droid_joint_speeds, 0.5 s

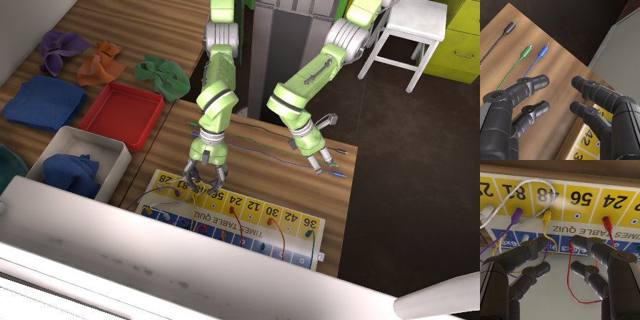R joints -17 -1 33 80 137 106 66, 591 -85 146, 45 -4 -89, -8 99 -8, 26, tips 18 -21 147, 18 21 146, -18 21 147, -18 -21 146. L joints -20 -29 71 61 91 145 -11, 421 205 145, 0 52 -86, 81 51 30, 26, tips 18 21 146, 18 -21 147, -18 -21 147, -18 21 147. Torso joints 750. Base. Camera 911 99 942, -46 -13 -88, -30 95 2

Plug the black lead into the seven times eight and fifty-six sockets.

[0.11, -0.66, 0.67, 0.05, -0.81, 0.97, -1.48, 0.80, 0.000, 0.000, 0.000, 0.000, 0.000, 0.000, 0.000, 0.000, 0.000, 0.000, 0.000, 0.000, -0.40, -0.58, 0.06, -0.16, -0.47, -0.02, -0.33, 0.80, 0.000, 0.000, 0.000, 0.000, 0.000, 0.000, 0.000, 0.000, 0.000, 0.000, 0.000, 0.000, 0.000, 0.000, 0.000, 0.000]
